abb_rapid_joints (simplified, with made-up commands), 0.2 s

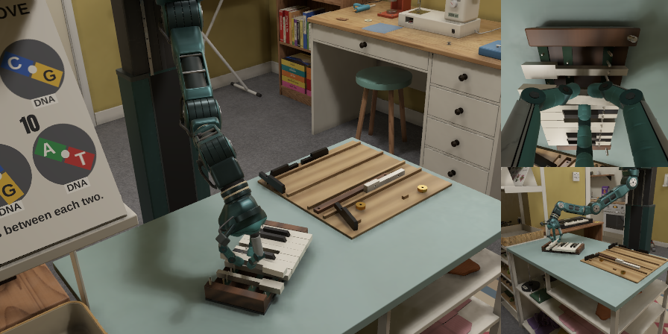R joints 25 53 51 18 -69 155, 650 -224 70, -3 4 -100, -100 0 3, 18, tips 0 -16 151, 12 7 151, -19 11 153. Torso joints 598. Base. Camera 1498 -779 836, -73 50 -47, 59 80 -6
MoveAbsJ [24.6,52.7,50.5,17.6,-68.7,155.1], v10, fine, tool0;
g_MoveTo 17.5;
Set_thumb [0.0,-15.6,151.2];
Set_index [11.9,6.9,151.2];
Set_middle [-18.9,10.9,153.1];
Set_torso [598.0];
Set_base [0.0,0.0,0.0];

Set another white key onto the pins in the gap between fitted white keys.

MoveAbsJ [24.5,52.3,51.0,17.6,-68.5,155.0], v10, fine, tool0;
g_MoveTo 2.6;
Set_thumb [0.0,-14.1,150.8];
Set_index [8.1,4.6,149.2];
Set_middle [-11.5,6.2,149.5];
Set_base [0.0,0.3,0.0];
